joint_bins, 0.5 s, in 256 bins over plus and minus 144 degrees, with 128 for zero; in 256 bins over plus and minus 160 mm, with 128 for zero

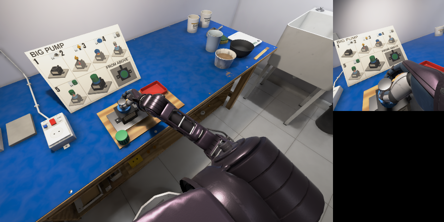R joints 11 29 -16 119 15 -58 87, 537 -133 121, 48 66 -57, 81 -59 0, 31, tips 13 16 105, 20 59 106, 6 59 106, -8 33 55, -18 33 50. Torso joints 627. Base. Camera 110 -46 580, 48 -36 -80, -60 -80 0

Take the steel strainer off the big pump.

128 129 129 133 129 123 129 45 128 135 127 128 125 127 128 124 127 128 128 125 128 128 126 128 128 128 128
